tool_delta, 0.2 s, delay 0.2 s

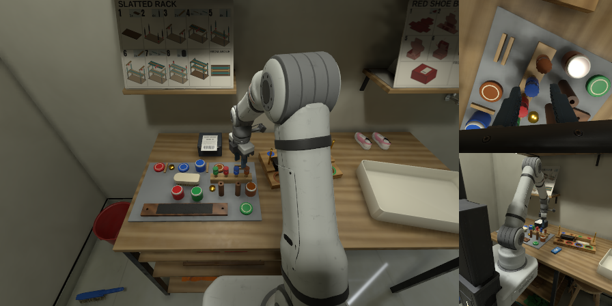R 45 599 570, 0 100 0, 50 0 -86, 38. Base. Head 0 44. Camera 733, 0 69 72, 100 0 0

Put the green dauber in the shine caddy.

R426453496500500489500
